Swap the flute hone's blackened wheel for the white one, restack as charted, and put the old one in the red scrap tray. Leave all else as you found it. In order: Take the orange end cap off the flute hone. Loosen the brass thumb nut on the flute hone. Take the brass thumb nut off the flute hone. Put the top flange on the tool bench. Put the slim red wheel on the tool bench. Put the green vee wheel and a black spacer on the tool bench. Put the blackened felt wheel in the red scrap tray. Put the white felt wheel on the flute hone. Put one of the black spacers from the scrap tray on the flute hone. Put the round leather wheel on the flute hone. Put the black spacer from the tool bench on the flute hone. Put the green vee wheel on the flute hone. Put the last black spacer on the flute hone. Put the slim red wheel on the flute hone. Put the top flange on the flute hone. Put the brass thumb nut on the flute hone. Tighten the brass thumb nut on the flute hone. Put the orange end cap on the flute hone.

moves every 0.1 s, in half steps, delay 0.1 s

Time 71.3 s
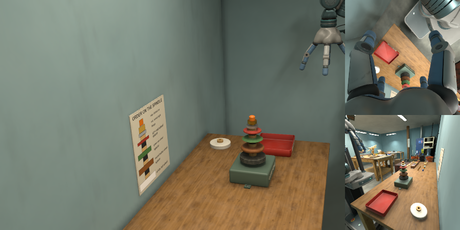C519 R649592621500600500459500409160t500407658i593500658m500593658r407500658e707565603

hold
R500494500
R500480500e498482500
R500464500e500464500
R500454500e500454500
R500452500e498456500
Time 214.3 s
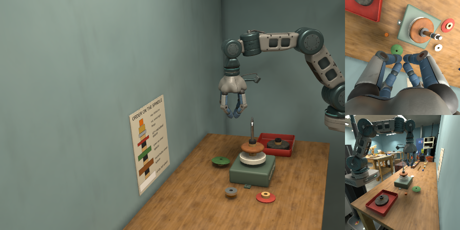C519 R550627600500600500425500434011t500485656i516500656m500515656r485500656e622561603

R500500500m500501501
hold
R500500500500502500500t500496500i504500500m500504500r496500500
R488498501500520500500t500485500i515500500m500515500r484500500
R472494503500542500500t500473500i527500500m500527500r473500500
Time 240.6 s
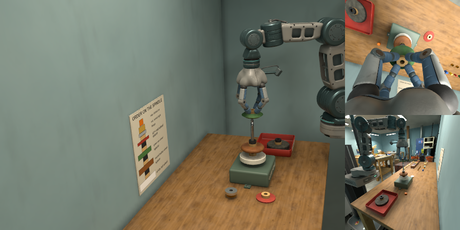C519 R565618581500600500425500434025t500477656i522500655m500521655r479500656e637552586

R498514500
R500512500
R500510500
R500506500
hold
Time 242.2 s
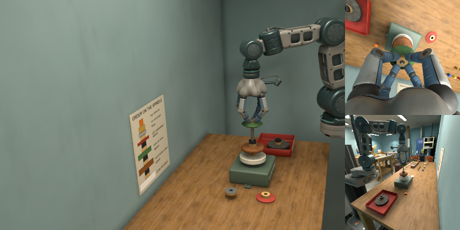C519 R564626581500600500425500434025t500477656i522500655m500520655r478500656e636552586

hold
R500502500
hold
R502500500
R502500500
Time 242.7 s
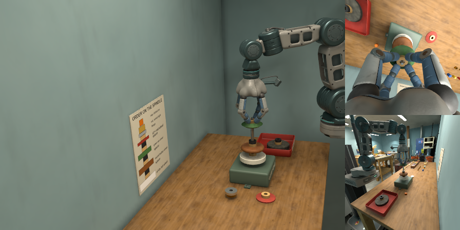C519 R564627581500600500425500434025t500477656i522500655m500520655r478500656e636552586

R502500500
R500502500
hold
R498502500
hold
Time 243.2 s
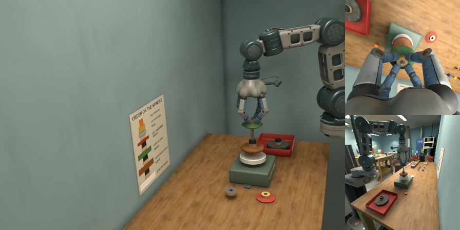C519 R564627581500600500425500434025t500477656i522500655m500520655r478500656e636552586

R500500500
hold
R500502500
R500516500
R500532500
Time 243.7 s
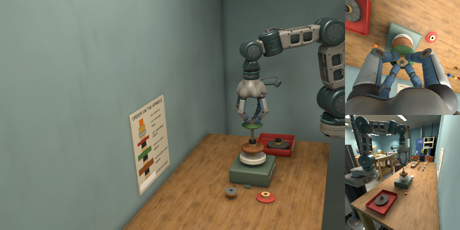C519 R564628581500600500425500434025t500477656i522500655m500520655r478500656e636552586

R500548500
R500558500
R500550502
R500534502
R500516500
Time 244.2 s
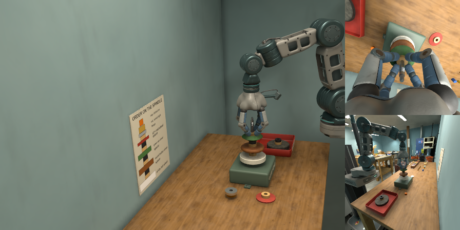C519 R564639581500600500425500434025t500477656i522500655m500520655r478500656e633553586

hold
R500500500
hold
Rt500506497i489500495m500492496r511500495
Rt500502499i496500498m500497499r504500498
Rt500499500i501500500m500501500r499500500
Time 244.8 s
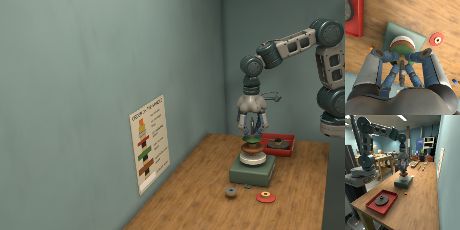C519 R564642581500600500425500434025t500477656i522500655m500521655r478500656e632553586

Rt500497500i503500500m500503500r497500500
R500496500t500497500i503500500m500503500r497500500
R500478500
R500456500i502500500m500503500r497500500
R502428500t500498501i503500501m500504501r496500501
R500410500t500497501i504500501m500505501r496500501
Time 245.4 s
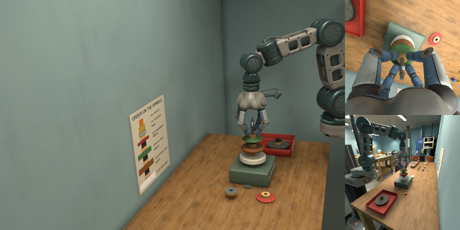C519 R564637581500600500425500434032t500473656i526500656m500524655r475500656e634552586

R500414502m500504501
R506434507t500498501i503500501m500503501r498500501
R521460528m500502501r498500501
R537482553
R551508574m500501501
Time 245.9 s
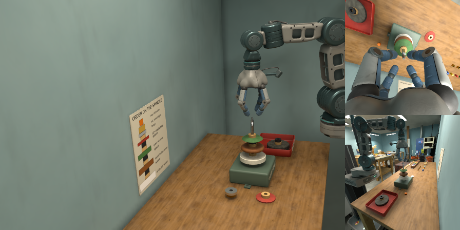C519 R566618583500600500425500434041t500470657i530500657m500529657r471500657e638552587

R557528585
R557544585
R557552583
R556558579
R554562578
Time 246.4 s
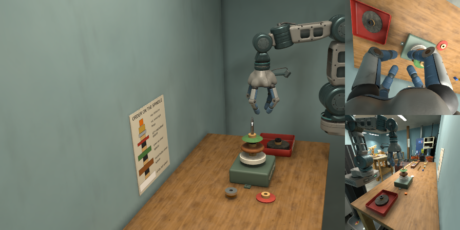C519 R581626604500600500425500434042t500469658i530500657m500530658r470500658e652551595

R553566576
R551568574
R550570572
R550572570
R547574569
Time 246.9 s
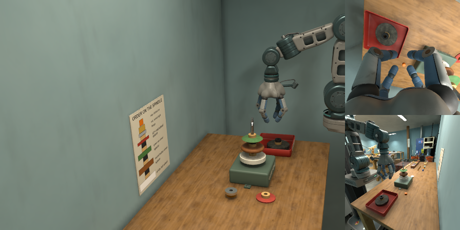C519 R595644625500600500425499434042t500469658i530500657m500530658r470500658e657551601

R544574565
R537562553
R525546537
R512524518
hold
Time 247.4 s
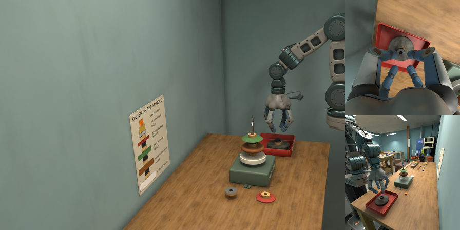C519 R605662640500600499425499434042t500469658i530500657m500530658r470500658e654552610

hold
hold
R500500500
hold
R500504500
R500524500
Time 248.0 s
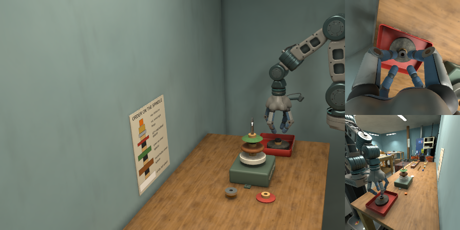C519 R606663640500600500425500434042t500469658i530500657m500530658r470500658e654552611

R500546500
R498554500
R500550500
R501530498
R502510500
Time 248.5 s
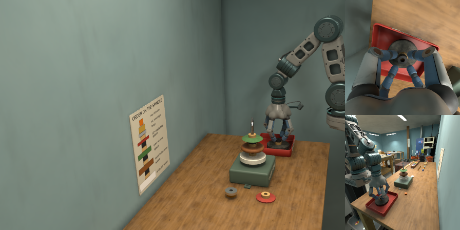C519 R606673640500600500425500434042t500469658i530500657m500530658r470500658e646553615

R500500500
hold
Rt500506500i495500500m500494500r506500500
Rt500512500i489500500m500488500r512500500
Rt500512500i489500500m500488500r513500500
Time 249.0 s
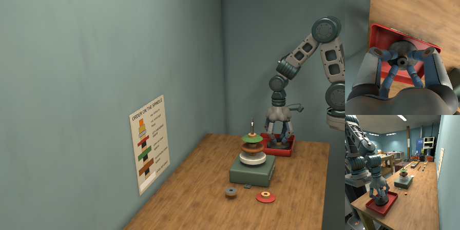C519 R606675640500600500425500434037t500472658i528500657m500528658r472500658e645554616

Rt500506500i489500501m500494500r506500500
Ri499500500m500498499r502500499
Rt500506496i494500496m500491495r509500495
Rt500510494i488500492m500484492r516500492
Rt500510495i487500493m500485493r515500493
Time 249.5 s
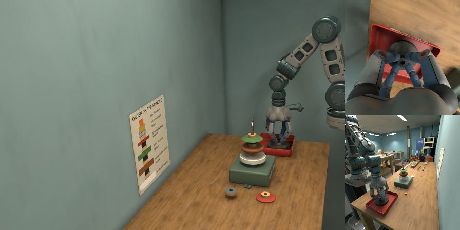C519 R606675640500600500425500434023t500479658i522500658m500522658r479500658e645554616

R500498500t500509496
R498486499m500485493
R494470493
R484454477
R475442463
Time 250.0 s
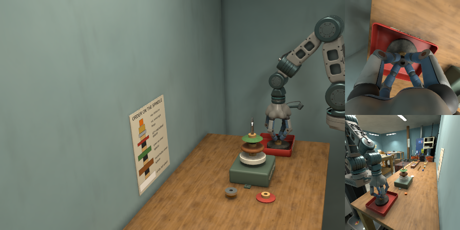C519 R605671640500600500425500434022t500480657i521500657m500521658r479500657e647553614

R466432451t500509496i487500494m500484493r515500493
R462426443t500511496i485500493m500483492r517500492
R459424440t500512495i483500492m500481491r518500491
R456426438m500481490r519500490
R456426437
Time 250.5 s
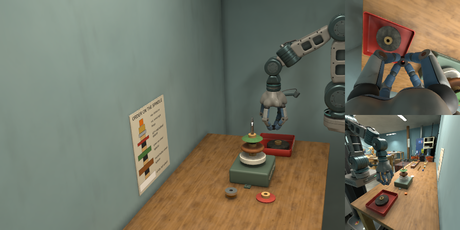C519 R595651625499600501425500434022t500480657i521500657m500521658r480500657e654551603

R456428437
R454430435
R453432433
R453436431
R450438430
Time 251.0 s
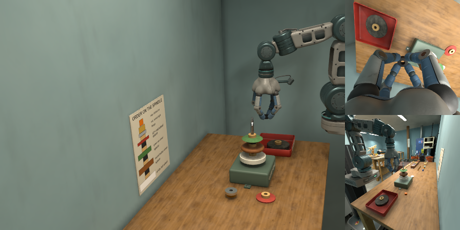C519 R584632608500600501425500434022t500480657i521500657m500521657r480500657e654551596

R448442428
R447448426
R446460422
R447474424
R457498440
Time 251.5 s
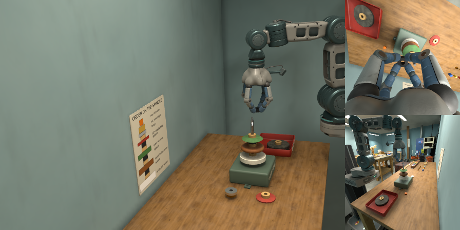C519 R570618588500600501425500434022t500480657i521500657m500521657r480500657e643551590

R472514461
R488514482
hold
hold
hold
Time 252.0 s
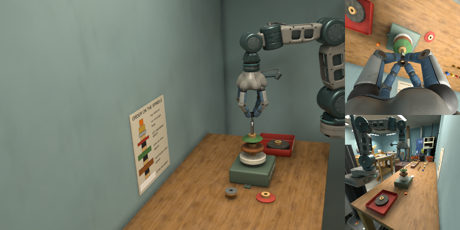C519 R565620581500600500425500434022t500480657i521500657m500521657r480500657e636552586

R500508502
R502516501
R502518501
R500514502
R500514500
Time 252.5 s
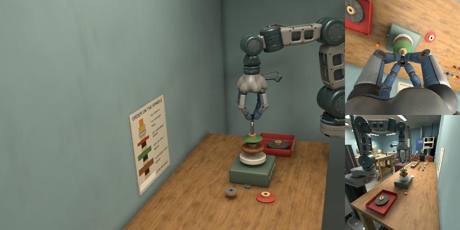C519 R565623581500600500425500434022t500480657i521500657m500521657r480500657e637552586

R500512500
R500506500
hold
hold
R500512500
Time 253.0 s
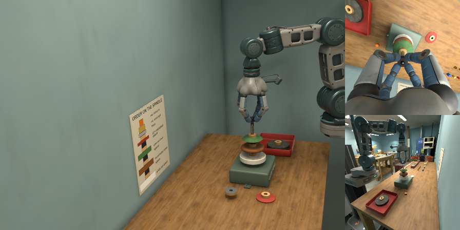C519 R565625581500600500425500434022t500480657i521500657m500521657r480500657e636552586

R500524500
R500526500
R500520500
hold
R500504500
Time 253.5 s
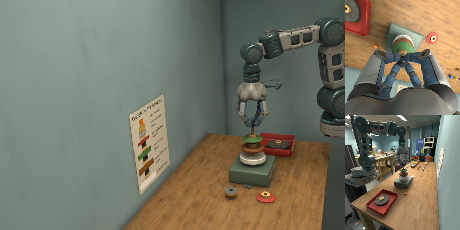C519 R565630581500600500425500434022t500480657i521500657m500521657r480500657e636552587

hold
hold
R500518502
R500534502
R500538502
R500532502
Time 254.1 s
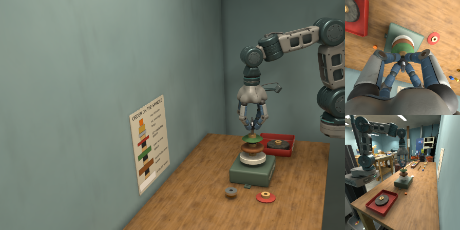C519 R565634581500600500425500434022t500480657i521500657m500521657r480500657e635552587

R500520500
hold
hold
hold
Rt500506497i491500496m500490496r509500496
Rt500501500i500500499m500499500r501500500
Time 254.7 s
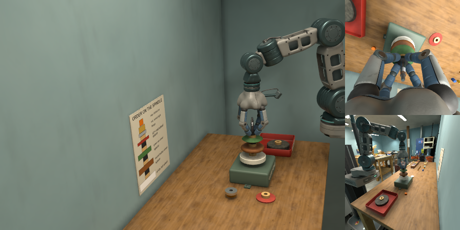C519 R565639581500600500425500434022t500480657i521500657m500521657r480500657e634553587

Rt500498500i502500500m500502500r498500500
R500496502t500496500i504500500m500504500r496500500
R500480502t500489499i510500500m500510499r490500499
R500458500t500489499i510500500m500510499r490500499
R500434500t500493500i506500500m500506500r493500500
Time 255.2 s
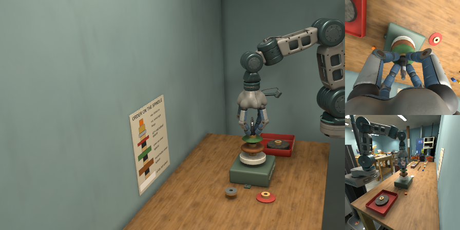C519 R565637581500600500425500434031t500475657i525500657m500526658r475500658e634552587

R500418498m500502500
R501426496
R502446489
R501472463
R503494436
